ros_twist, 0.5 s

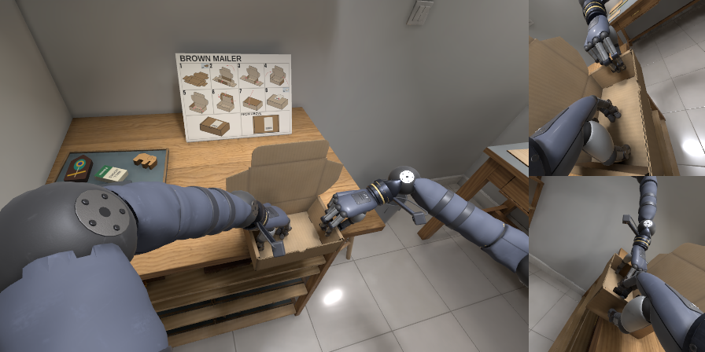R 538 -132 872, 0 35 -94, 0 94 35, 15, tips 16 34 123, 24 64 125, 6 64 125, -10 41 61, -22 40 55. L 559 30 847, 1 0 -100, -39 92 0, 51, tips 15 -13 124, 24 -79 125, 6 -80 125, -9 -40 66, -22 -39 60. Base. Camera 236 213 1437, 66 -28 -70, -28 -95 11

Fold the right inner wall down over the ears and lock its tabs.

right_twist: {linear: {x: -0.001, y: 0.021, z: -0.002}, angular: {x: -0.52, y: 0.00, z: 0.00}}
right_gripper: {position: 0.012}
right_thumb: {thumb_x: 0.000, thumb_y: -0.015, thumb_z: 0.002}
right_index: {index_x: 0.001, index_y: 0.015, index_z: 0.002}
right_middle: {middle_x: 0.000, middle_y: 0.013, middle_z: 0.002}
right_ring: {ring_x: 0.000, ring_y: 0.000, ring_z: 0.000}
right_little: {little_x: 0.000, little_y: 0.000, little_z: 0.000}
left_twist: {linear: {x: 0.000, y: 0.000, z: 0.000}, angular: {x: 0.00, y: 0.00, z: 0.00}}
left_gripper: {position: 0.051}
left_thumb: {thumb_x: -0.002, thumb_y: 0.000, thumb_z: 0.000}
left_index: {index_x: 0.000, index_y: -0.001, index_z: 0.002}
left_middle: {middle_x: 0.000, middle_y: 0.000, middle_z: 0.000}
left_ring: {ring_x: 0.000, ring_y: 0.000, ring_z: 0.000}
left_little: {little_x: 0.000, little_y: 0.000, little_z: 0.000}
cmd_vel: {linear: {x: 0.000, y: 0.000}, angular: {z: 0.000}}
